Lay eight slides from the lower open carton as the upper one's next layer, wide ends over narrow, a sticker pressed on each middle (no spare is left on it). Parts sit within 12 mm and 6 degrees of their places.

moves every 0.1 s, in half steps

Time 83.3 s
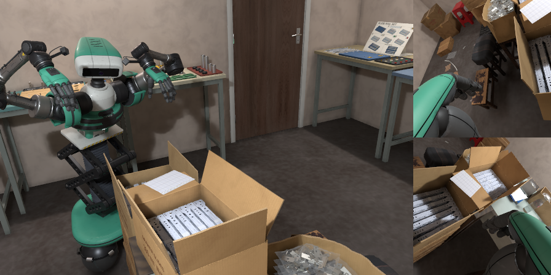C523 R369588544499600500578501438096t515488623i521606624m504606625r487607622l472604602e282585580 L443605610500600499422500563096t515512623i521394624m504394625r487393622l472396602e453588701

hold
Rm500498500
Ri498500500m500481499r500489501l500498501
Ri496500500m500456485r500458494l502476507
Ri495500500m502445462r502437467l506446496
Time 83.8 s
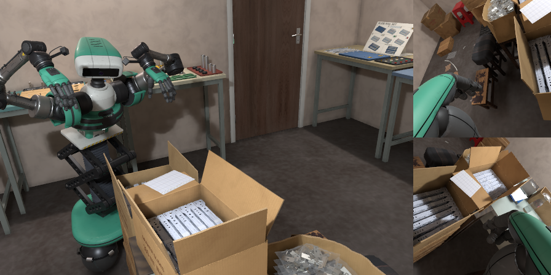C523 R369588544499600500578501438086t515488623i518605624m504573618r487578620l473590608e282585580 L443605610500600499422500563096t515512623i521394624m504394625r487393622l472396602e453588701

Rm502458456r503449447l507439468
Ri498500500m502482469r502476456l505461455
Rr501496479l501489465
Rm500499494l500501483
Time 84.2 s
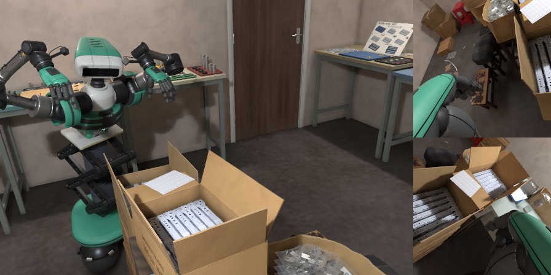C523 R369588544499600500578501438072t515488623i516605624m506544579r490539570l478539564e282585580 L443605610500600499422500563096t515512623i521394624m504394625r487393622l472396602e453588701

Rm500500495r500500498
R499494502r500501496l501500497 L499494502
R497486503e496486505 L497484501e500502494
R497474503498500499500r500500498e493470508 L497472503498500499500e499498491
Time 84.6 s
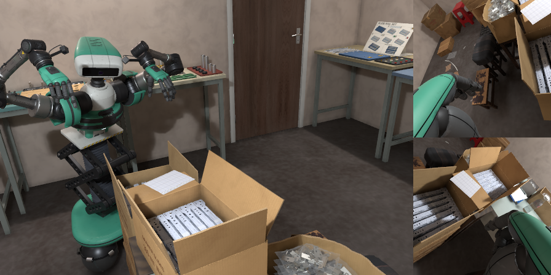C523 R369587544499600500578501438072t515488623i516605624m506544574r490540567l479539560e282584580 L443604610500600499422500563096t515512623i521394624m504394625r487393622l472396602e453588700

R495462502r500500499e490454509 L495462502e496486494
R495454502e489444511 L497456503e491474496
R497448503e492436514 L497448503501500498500e489468496
R499446502501500498500e495436513 L499446502e487468495
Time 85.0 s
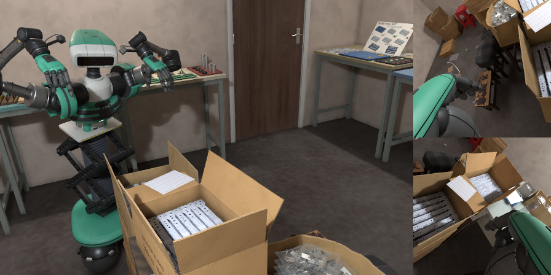C523 R368576545499600499578500438072t515488623i516605624m506544574r490540566l479539560e280572583 L441592611501600499422502563096t515512623i521394624m504394625r487393622l472396602e451583699

R502448501e495438513 L500450500e486466497
R500454500e494442510 L501456498e487464499
R500458500e494444510 L500458500e488464502
R500458500e496444509 L499458502e488464502
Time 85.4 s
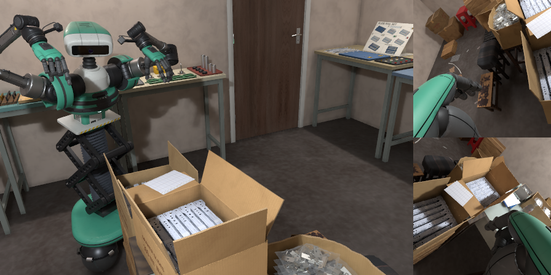C523 R368566545500600500578500438072t515488623i516605624m506544574r490540566l479539560e279559586 L442583610501600499422501563096t515512623i521394624m504394625r487393622l472396602e448575698

R500456500e496446509 L500456500e488464502
R500458500e497448507 L500460500e488466502
R501458498e497448507 L500460500e488466502
R501462498e497448507 L500460500e488466502
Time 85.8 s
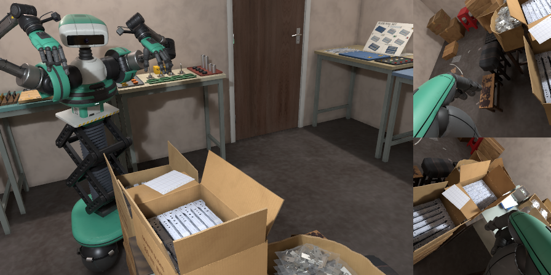C523 R368558545500600500578500438072t515488623i516605624m506544574r490540566l479539560e279548587 L442575610501600499422501563096t515512623i521394624m504394625r487393622l472396602e445568699

R500460500e497448507 L500460500e489466500
R500458500e497448507 L500460500e489466500
R502456501e500448506 L500458500e489464500
R502458501e500450506 L503458499e489464500
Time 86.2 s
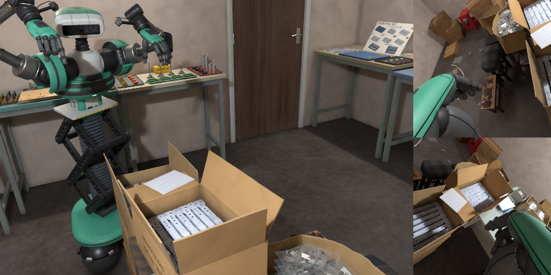C523 R369548545500600500578500438072t515488623i516605624m506544574r490540566l479539560e278536589 L442565610501600499422501563096t515512623i521394624m504394625r487393622l472396602e443560699

R502462501e500452506 L501462498e490468498
R501464498e500454504 L501462498e490470498
R501462498499500502500e501456503 L500462500e490470498
R501460498e501454503 L500462500e490470498
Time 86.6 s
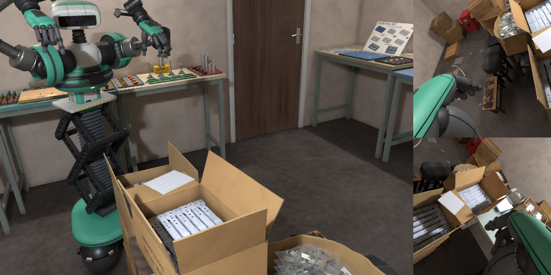C523 R369540544499600500578500438072t515488623i516605624m506544574r490540566l479539560e279526590 L442557610501600499422501563096t515512623i521394624m504394625r487393622l472396602e441553698

R502460501e500452504 L502460501e489470496
R502462501e499454504 L503464499e490474494
R501470498e497458501 L501470498499500502500e491478494
R501480498e498470499 L501480498e494488493
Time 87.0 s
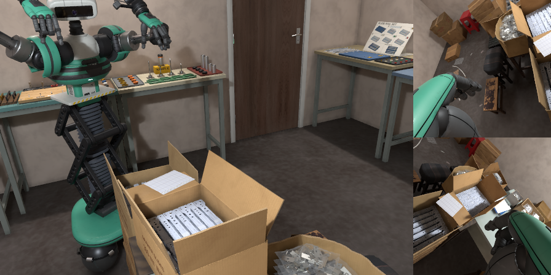C523 R369533544499600499578500438072t515488623i516605624m506544574r490540566l479539560e278517591 L442550610500600499422501563096t515512623i521394624m504394625r487393622l472396602e439548697

R501492498e499486497 L501492498502500501500e495502491
Re501500498 Le497508492
L500500500
hold
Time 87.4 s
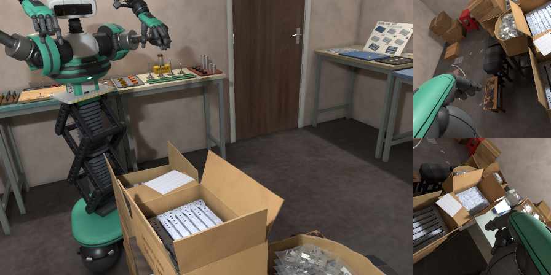C523 R369533544499600500578501438072t515488623i516605624m506544574r490540566l479539560e278515590 L442550610500600500422500563096t515512623i521394624m504394625r487393622l472396602e438548696

R499494502500500500500
Rt500501500i500499500 L501496503
R494516504499488502500t500506502i500494502 L504504527500502500500e514498529
R489544506497468501500t500511501i500489501 L508514561e530498570
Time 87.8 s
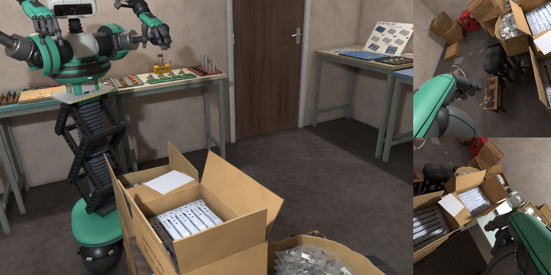C523 R369535544498600499582501443067t515491624i516602625m506544574r490540566l479539560e278516590 L443551613500600499423500563096t515512623i521394624m504394625r487393622l472396602e439548698

R484566509495452502500t500515501i500485501 L512526593500504500500e538504604
R478578511493442501500i500488500 L515532614500506500500e535520617
R476588512492436503500t500510500i500490500 L517534623502506501500e526536623
R477590510493434501500t500512500i500488500 L516534625501506503500e514538626
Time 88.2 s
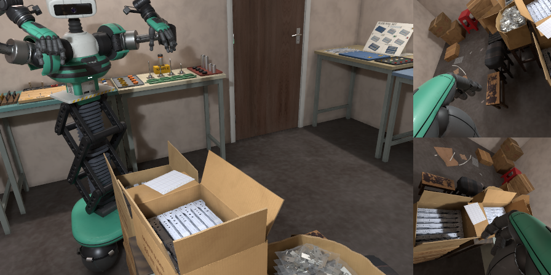C523 R364552547498600493599501483043t515506625i516586626m506544574r490540566l479539560e270531585 L447557637501600499425501566096t515512623i521394624m504394625r487393622l472396602e446552722

R477590508493434501500t500512500i500489500 L517534623501506503500
R475590509494434500500t500510500i500489500 L517534623502506501500
R474588511492434499500t500509500i500488500 L516534625502506501500
R474588511492434499500t500509500i500488500 L516534625502506501500
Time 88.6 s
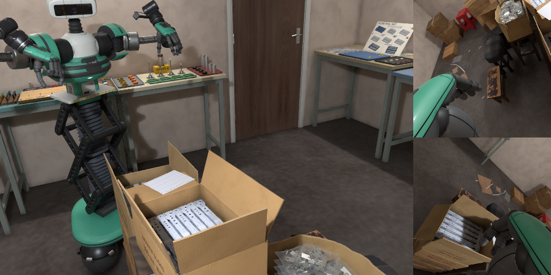C523 R359572548504599488595500531023t515519625i516571626m506544574r490540566l479539560e267547582 L451565662501600499428501569096t515512623i521394624m504394625r487393622l472396602e444559750

R474588511493434497500t500509500i499494500 L516534625502506501500
R475590509493434495500t500507500i500497500 L516534625
R475590507493434495500t501512497i502486496m500500499r500500498l500500499 L516534625501504503500
R475588507495436496500t500502500i500497500m501500500r500500499 L515534623501506503500
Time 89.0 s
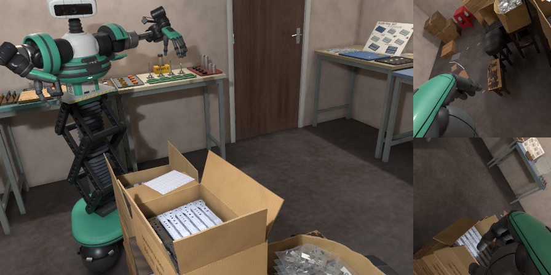C523 R355588550511599487574500567010t515528624i516563625m506544574r490540566l479539560e266554582 L455572686500600499430501571096t515512623i521394624m504394625r487393622l472396602e425555782

R478578506495442496500t500506499i500494499m501500500 L517532623502506501500
R481564505495452496500t501516495i502487495m500500498r500501498l500500498 L518532621500506500500e360460569
R488540502497470497500t499499500i499503500m499500500r500500501l500500501 L516530610
R496516500498486499500l500500501 L513524591499502502500
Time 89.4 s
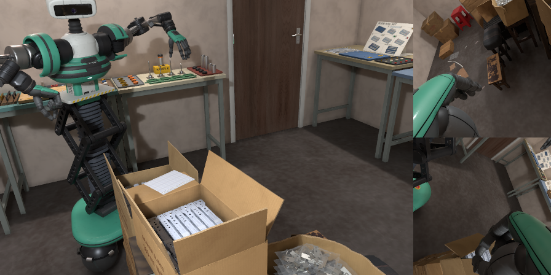C523 R351602552519598490546500589000t515537622i517556623m506544573r490540565l479539559e267553581 L459580713501600499433501574096t515512623i521394624m504394625r487393622l472396602e396546799

Rt499491503i498511503 L509514558
L505506526502502501500
L502502505
hold
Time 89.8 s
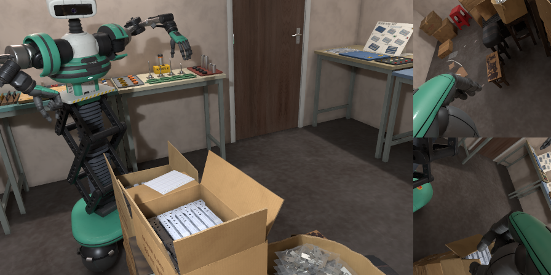C523 R351602552518598490545500589008t515530625i516563625m506544574r490540566l479539560e268552581 L460581718500600500434500575096t515512623i521394624m504394625r487393622l472396602e390546800

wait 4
R500498500
hold
hold
hold
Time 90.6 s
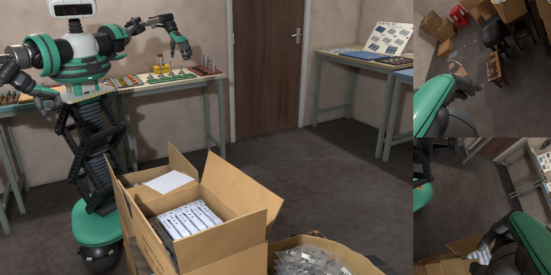C523 R351602552518598490545501589008t515530625i516563625m506544574r490540566l479539560e268552581 L460581718500600500434500575096t515512623i521394624m504394625r487393622l472396602e390546800

B502501501
B506504504
B511507509
R506500500 B516510513
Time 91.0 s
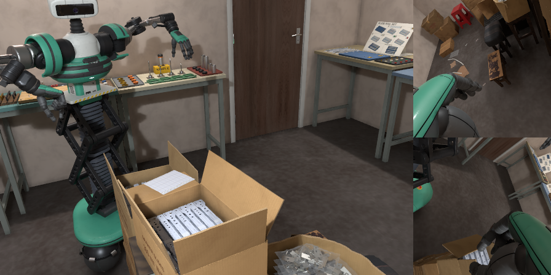C523 R357602552519598490544500590008t515530625i516563625m506544574r490540566l479539560e272552580 L462581720500600500433500574096t515512623i521394624m504394625r487393622l472396602e392546801

B522513516
B527517520
B531520524
B534522527
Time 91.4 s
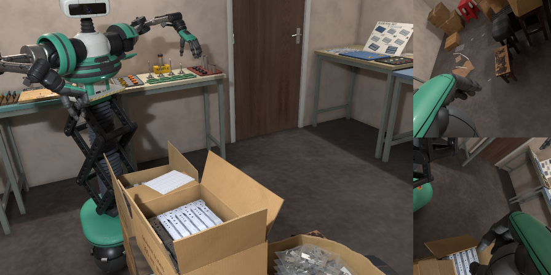C523 R380602552519598492538500592008t515530625i516563625m506544574r490540566l479539560e291552575 L475581726500600500428500570096t515512623i521394624m504394625r487393622l472396602e398546803

B538524529
B541526531
B543528533
B545529535
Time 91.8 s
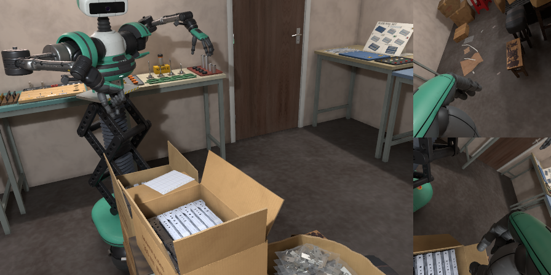C523 R413602555520598494529500596008t515530625i516563625m506544574r490540566l479539560e322552570 L491581737500600500422500562096t515512623i521394624m504394625r487393622l472396602e408546806

B547530536
B547531536
B546531536
B545529535
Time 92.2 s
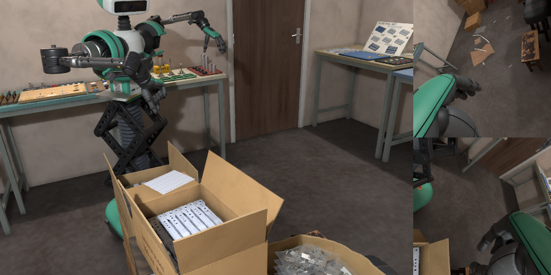C523 R451602562520598496519500598008t515530625i516563625m506544574r490540566l479539560e358552567 L509581752500600500416500554096t515512623i521394624m504394625r487393622l472396602e418546811

B544528534
B542527532
B539525530
B536523527
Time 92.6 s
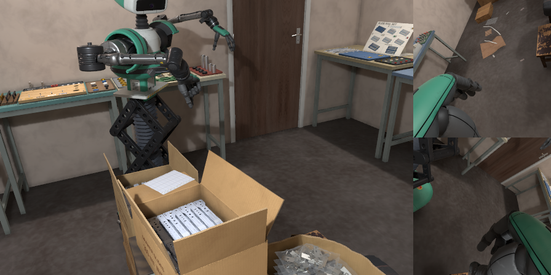C523 R483602572520598497510501600008t515530625i516563625m506544574r490540566l479539560e391552568 L524581766500600500411500546096t515512623i521394624m504394625r487393622l472396602e428546817

B532521525
B528518522
B523514518
B518511513
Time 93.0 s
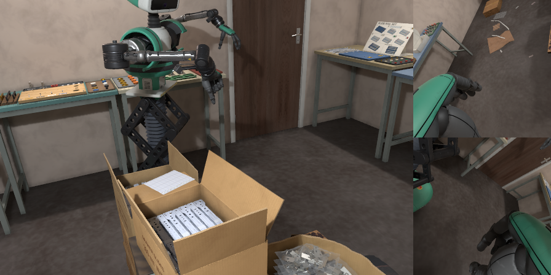C523 R503602580521598499504501600008t515530625i516563625m506544574r490540566l479539560e413552571 L532581776500600500409500540096t515512623i521394624m504394625r487393622l472396602e433546821

B513508510
B508505506
B504502501
B504501494
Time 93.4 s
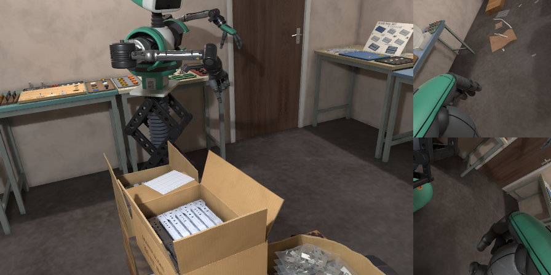C523 R508602582521598499503501600008t515530625i516563625m506544574r490540566l479539560e420552572 L534581779500600500408500539096t515512623i521394624m504394625r487393622l472396602e436546823

B508502486
B513504478
B518505469
B522506461
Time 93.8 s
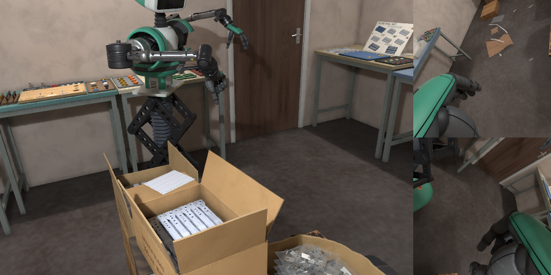C523 R505602577521598497510501599008t515530625i516563625m506544574r490540566l479539560e417552573 L546581771500600500411500546096t515512623i521394624m504394625r487393622l472396602e448546823

B527507454
B531508448
B535509441
B538509435
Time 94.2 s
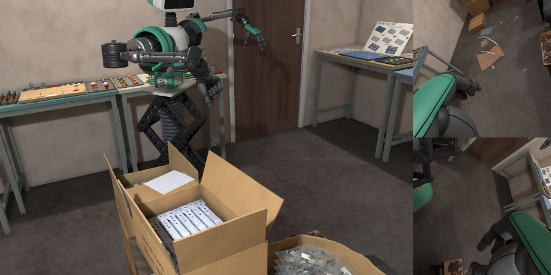C523 R499602568520598495524501597008t515530625i516563625m506544574r490540566l479539560e412552577 L566581755500600500418500558096t515512623i521394624m504394625r487393622l472396602e480546819

B542510430
B545510427
B546511423
B547511421
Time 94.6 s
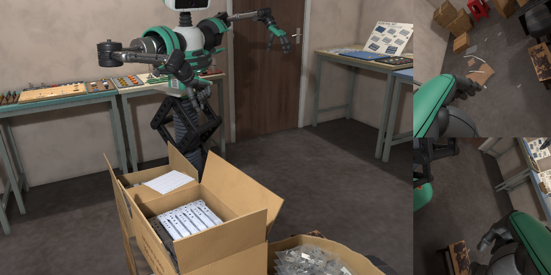C523 R487602555518598490546501589008t515530625i516563625m506544574r490540566l479539560e405552583 L598581720500600500435500576096t515512623i521394624m504394625r487393622l472396602e523546805

B548511419
B549511418
B549511419
B548511420
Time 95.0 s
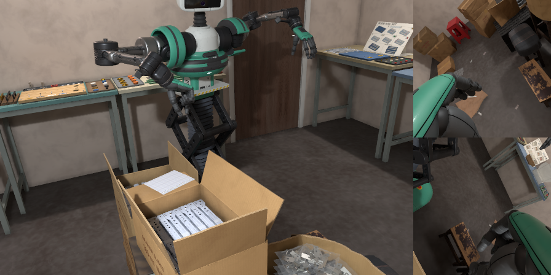C523 R473602545515598486566501575008t515530625i516563625m506544574r490540566l479539560e399552592 L619581679500600500455500589096t515512623i521394624m504394625r487393622l472396602e567546780

B547511422
B545511425
B542510429
B539510434
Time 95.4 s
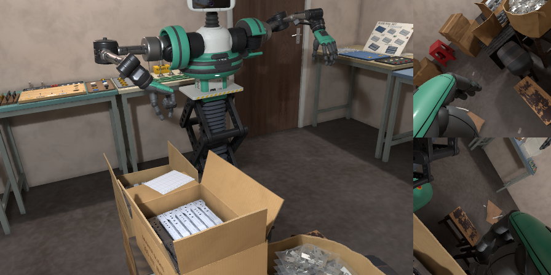C523 R457602539512598483581501559008t515530625i516563625m506544574r490540566l479539560e395552601 L629581638500600500475500597096t515512623i521394624m504394625r487393622l472396602e601546747

B536509439
B533508445
B529507452
B525507460
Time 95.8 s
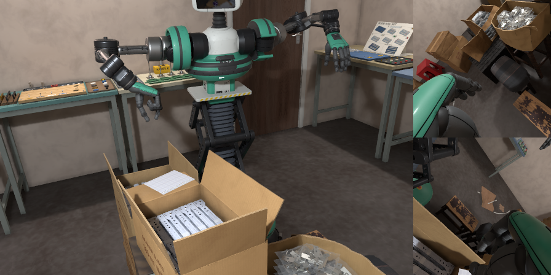C523 R446602537509598481589500546008t515530625i516563625m506544574r490540566l479539560e394552609 L631581608500600500490500600096t515512623i521394624m504394625r487393622l472396602e621546719

B520506467
B515504475
B509503483
B504502491
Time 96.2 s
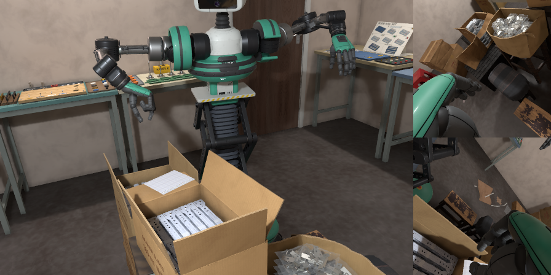C523 R441602536508598481592500540008t515530625i516563625m506544574r490540566l479539560e394552612 L630581595500600500497500600096t515512623i521394624m504394625r487393622l472396602e629546704

hold
hold
hold
hold
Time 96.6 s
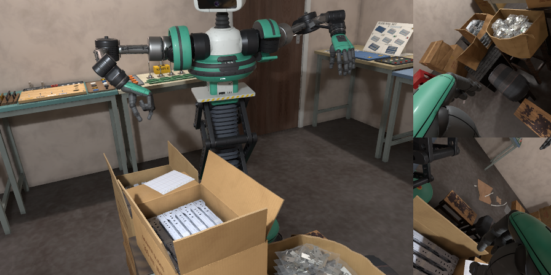C523 R440602537508598481592501540008t515530625i516563625m506544574r490540566l479539560e394552613 L630581596500600500497500600096t515512623i521394624m504394625r487393622l472396602e629546703

hold
R496502499
R484512498498504499500
R463528496496508499500
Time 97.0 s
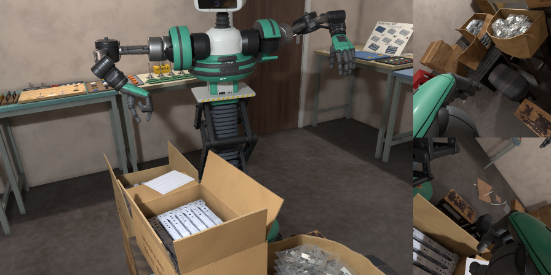C523 R438604536508598480593500538008t515530625i516563625m506544574r490540566l479539560e394553613 L630581596500600500497500600096t515512623i521394624m504394625r487393622l472396602e629546703

R442550494496512499500
R433574495496514499500e496566522
R439598497499514497500e500586522
R455618499501510498500e510600513
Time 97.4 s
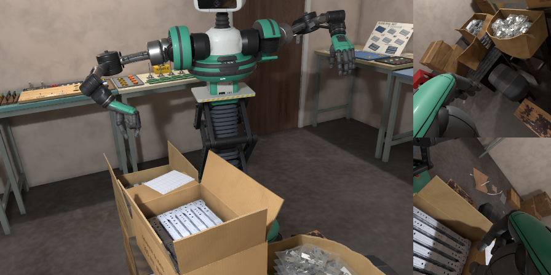C523 R425621536508597477596499529008t515530625i516563625m506544574r490540566l479539560e393567617 L630581596500600500497500600096t515512623i521394624m504394625r487393622l472396602e629546703

R482634501503506497500e523608503
R513640501503500497500e535608493
R544636498503492497500e546600482
R568622497505488498500e554586474
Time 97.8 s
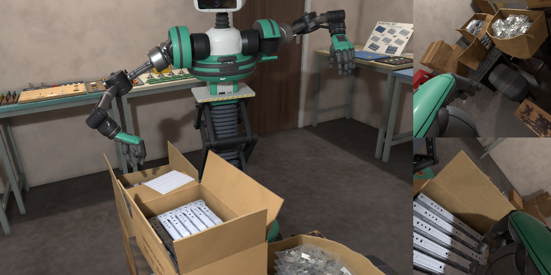C523 R430650536511597480595495531008t515530625i516563625m506544574r490540566l479539560e400589616 L630581596500600500497500600096t515512623i521394624m504394625r487393622l472396602e629546703

R579600495504484500500e555572470
R576576494502484501500e550554473
R562554495500486500500e541538480
R540530497500492500500
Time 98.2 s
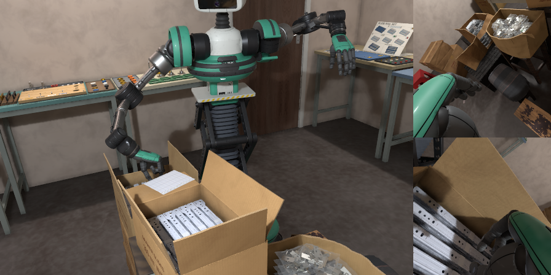C523 R445664534514598483591494541008t515530625i516563625m506544574r490540566l479539560e411602609 L630581595500600500497500600096t515512623i521394624m504394625r487393622l472396602e629546703

R517510500499496502500
R504502501
hold
hold
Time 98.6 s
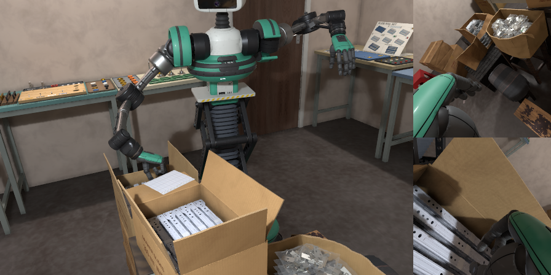C523 R446665534513598483591495542008t515530625i516563625m506544574r490540566l479539560e412602609 L630581596500600500497500600096t515512623i521394624m504394625r487393622l472396602e629546703

R517520505
R535542510501498498500
R547560512
R545562512498498499500
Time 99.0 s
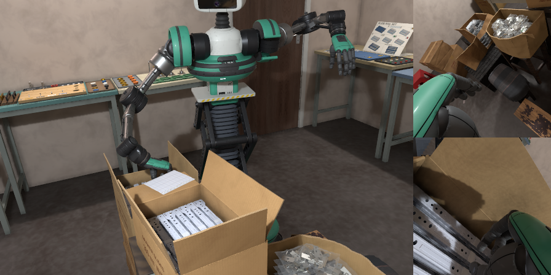C523 R453675536514598484590494543008t515530625i516563625m506544574r490540566l479539560e415606609 L630581596500600500497500600096t515512623i521394624m504394625r487393622l472396602e629546703

R530554510
R513544505
R504532501
R502522501500498500500
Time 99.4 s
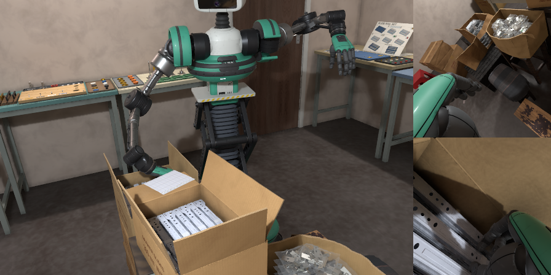C523 R456683537514598483590494543008t515531624i516563625m506544574r490540566l479539560e420610608 L630581596500600500497500600096t515512623i521394624m504394625r487393622l472396602e629546703

R499512502t500499500
hold
hold
Ri499501501
R500500500t501500500
Ri499502501
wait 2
Rt502496500i500505500
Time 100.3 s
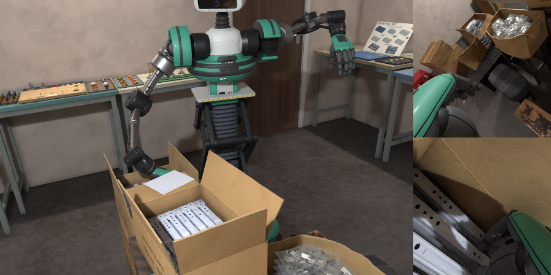C523 R456684537514598483590495544009t514530624i515564626m506544574r490540566l479539560e420610608 L630581596500600500497500600096t515512623i521394624m504394625r487393622l472396602e629546703

R500502500t502495500i500506499
R500504500
Rt501495500i499505499
Ri499504500
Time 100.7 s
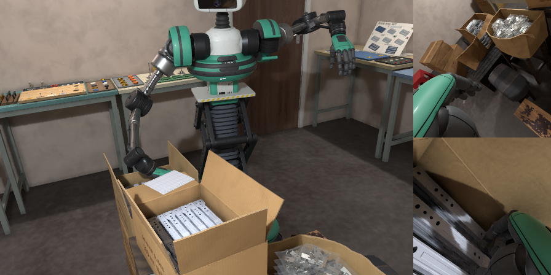C523 R456684537514598483590495544013t516528624i515567624m506544574r490540566l479539560e420610608 L630581596500600500497500600096t515512623i521394624m504394625r487393622l472396602e629546703

R499504502
R496504499t500496501i499504501
R489504496t500495501
R483504493i499504501
R480506490
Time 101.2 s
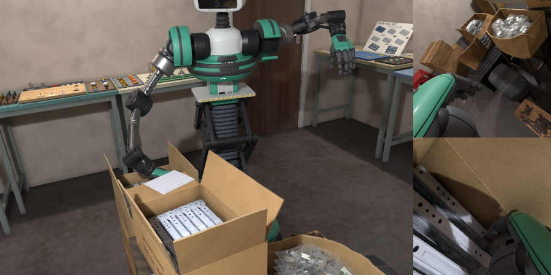C523 R455684537514598483590494544013t515529623i515570625m506544574r490540566l479539560e421610607 L630581596500600500497500600096t515512623i521394624m504394625r487393622l472396602e629546703

Rt500492502i500498501
R496510499i501496500
R503514503t500489503i501495500
R503518503t500488502i501495499
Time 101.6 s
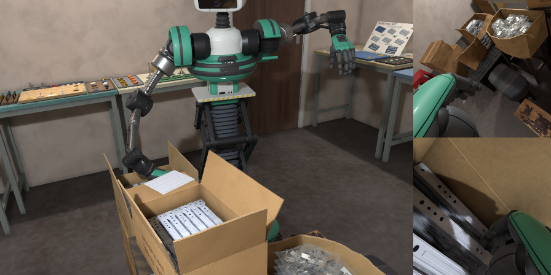C523 R455685536514598483590495544012t515529624i515569626m506544574r490540566l479539560e421610607 L630581596500600500497500600096t515512623i521394624m504394625r487393622l472396602e629546703

R501516503i500496499
R497512501t500490501
hold
hold
Rt502511498i502490498r500500499l500500499
